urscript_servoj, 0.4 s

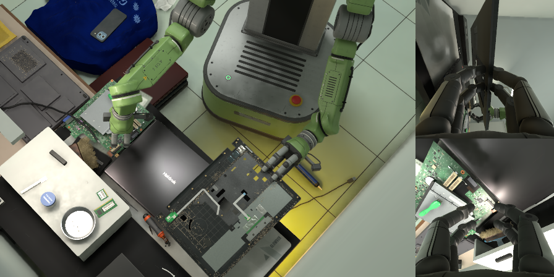R joints 15 17 4 74 140 105 105, 547 -355 89, 12 -15 -98, 89 45 4, 34, tips 19 -25 147, 18 25 147, -18 25 146, -18 -25 147. L joints 8 -28 42 39 150 -60 51, 527 118 149, 90 -44 6, -6 2 100, 0, tips 18 10 147, 18 -4 144, -18 -4 143, -18 9 147. Torso joints 391. Camera 1100 86 1671, -37 -11 -92, -35 94 3
servoj([0.2658, 0.3047, 0.0671, 1.2941, 2.4491, 1.8249, 1.8351]) # right
rq_move(186) # right
set_thumb([0.019, -0.025, 0.147]) # right
set_index([0.018, 0.025, 0.147]) # right
set_middle([-0.018, 0.025, 0.146]) # right
set_ring([-0.018, -0.025, 0.147]) # right
servoj([0.1393, -0.4842, 0.7381, 0.6844, 2.6127, -1.0410, 0.8979]) # left
rq_move(255) # left
set_thumb([0.018, 0.010, 0.147]) # left
set_index([0.018, -0.004, 0.144]) # left
set_middle([-0.018, -0.004, 0.143]) # left
set_ring([-0.018, 0.009, 0.147]) # left
set_torso([0.391])

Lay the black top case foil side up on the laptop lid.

servoj([0.3377, 0.2530, 0.0822, 1.3685, 2.4204, 1.9398, 2.0001]) # right
rq_move(185) # right
set_thumb([0.018, -0.026, 0.147]) # right
servoj([-0.0619, -0.5213, 0.7389, 0.7104, 2.6630, -1.0264, 0.8543]) # left
set_thumb([0.018, -0.020, 0.128]) # left
set_index([0.018, 0.031, 0.119]) # left
set_middle([-0.018, 0.030, 0.119]) # left
set_ring([-0.018, -0.032, 0.117]) # left
set_torso([0.389])
